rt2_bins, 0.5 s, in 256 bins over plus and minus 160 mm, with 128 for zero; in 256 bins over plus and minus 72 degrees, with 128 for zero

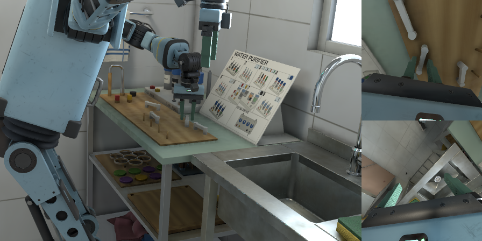R 334 -371 353, -1 0 -100, 42 91 0, 110. L 447 186 38, 0 0 -100, -96 27 0, 28. Base. Camera -36 -1508 543, 25 93 -28, 97 -24 6

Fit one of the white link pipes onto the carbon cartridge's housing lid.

0 128 128 128 128 128 128 0 128 128 123 128 128 128 191 128 128 128
